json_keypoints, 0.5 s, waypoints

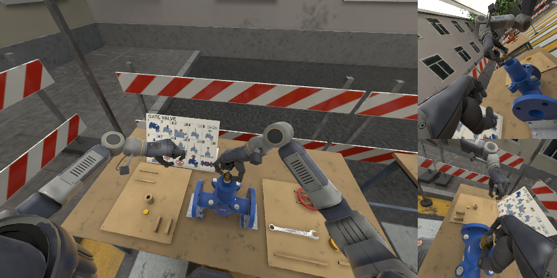R 429 2 1016, -30 6 -95, 35 94 -5, 19, tips 18 23 106, 17 69 108, 6 45 63, -10 43 56, -22 42 51. L 479 202 997, 17 -42 -89, -33 83 -45, 13, tips 18 -27 107, 17 -67 107, 6 -43 74, -10 -40 66, -22 -39 59. Base. Camera 114 15 1515, 70 12 -70, 17 -99 0
{"right": {"points": [464.6, -5.4, 1130.8, 422.3, -16.5, 1017.5, 435.8, 19.7, 1015.5], "thumb": [17.7, 23.3, 106.4], "index": [17.1, 68.9, 108.3], "middle": [6.3, 45.0, 62.7], "ring": [-10.4, 42.9, 55.8], "little": [-21.9, 41.5, 51.2]}, "left": {"points": [459.0, 252.6, 1104.1, 473.4, 215.6, 989.6, 484.3, 188.0, 1004.8], "thumb": [17.6, -26.8, 106.6], "index": [17.3, -66.9, 107.4], "middle": [6.3, -43.3, 74.2], "ring": [-9.9, -40.1, 66.0], "little": [-21.5, -39.2, 59.4]}, "base": [0.0, 0.0, 0.000]}

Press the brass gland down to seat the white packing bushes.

{"right": {"points": [464.3, -5.6, 1131.0, 420.1, -21.8, 1017.9, 437.3, 24.4, 1015.4], "thumb": [16.2, 16.3, 106.9], "index": [16.1, 77.4, 107.8], "middle": [6.3, 43.7, 72.9], "ring": [-10.2, 40.5, 62.0], "little": [-21.1, 39.7, 58.1]}, "left": {"points": [458.9, 252.3, 1104.4, 473.2, 215.8, 989.8, 484.2, 188.0, 1004.9], "thumb": [17.6, -26.6, 106.7], "index": [16.7, -67.7, 108.3], "middle": [6.2, -43.3, 73.4], "ring": [-9.9, -40.2, 65.5], "little": [-21.5, -38.7, 59.0]}, "base": [0.5, 0.3, 0.000]}
